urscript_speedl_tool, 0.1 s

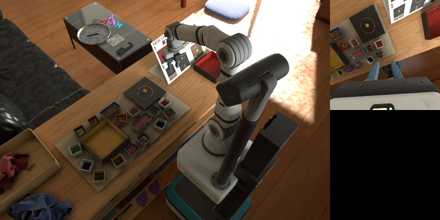R 43 967 980, 0 100 1, 88 -1 47, 33. Base. Camera 1308, 0 81 59, 100 0 0

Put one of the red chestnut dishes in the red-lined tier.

speedl(in_tool([0.023, -0.241, 0.001, 0.00, 0.00, 0.25]), a=5)
rq_move(178)
set_base([0.000, 0.000, 0.00])
